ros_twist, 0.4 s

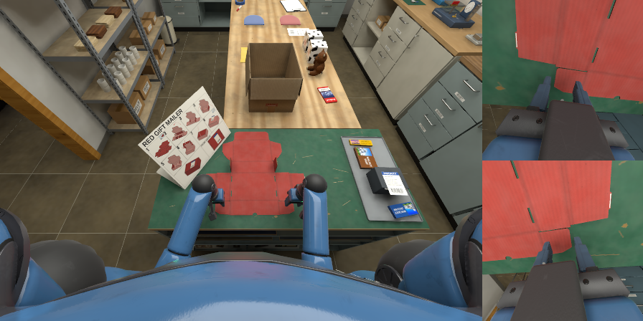R 378 -231 44, 5 9 -99, 1 -100 -9, 45. L 376 108 44, 5 -9 -99, 1 -100 9, 45. Base. Head 0 58. Camera 99 0 849, 53 0 -85, 0 -100 0

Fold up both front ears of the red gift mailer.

right_twist: {linear: {x: 0.000, y: 0.004, z: -0.066}, angular: {x: -0.02, y: 0.00, z: 0.00}}
right_gripper: {position: 0.045}
left_twist: {linear: {x: 0.000, y: -0.014, z: -0.066}, angular: {x: 0.00, y: 0.00, z: 0.00}}
left_gripper: {position: 0.045}
cmd_vel: {linear: {x: 0.000, y: 0.000}, angular: {z: 0.000}}
head: {pan: 0.00, tilt: 0.00}
